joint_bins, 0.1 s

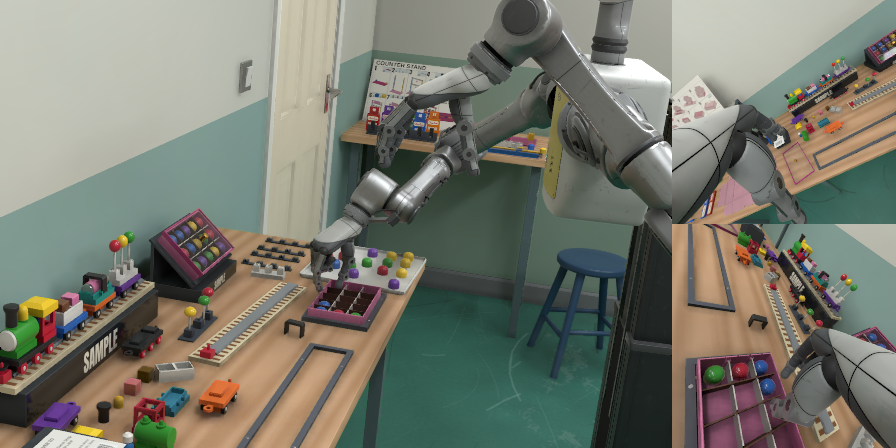R joints 37 49 -71 114 24 -49 45, 550 -117 63, 0 0 -100, 77 63 0, 19, tips 15 27 134, 16 77 135, 7 47 75, -11 44 67. L joints -27 77 71 133 96 -96 26, 350 542 505, 0 0 -100, -100 0 0, 104, tips 9 10 133, 25 -112 135, 6 -113 135, -11 -113 131. Torso joints 834. Base. Camera 324 1904 802, 11 -95 -28, -99 -13 8

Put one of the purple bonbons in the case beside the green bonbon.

121 138 130 135 125 132 127 46 128 128 128 128 128 128 128 128 127 128 128 128 128 128 128 128 128 128 128 255 128 128 128 128 128 128 128 128 128 128 128 128 128 128 128 128
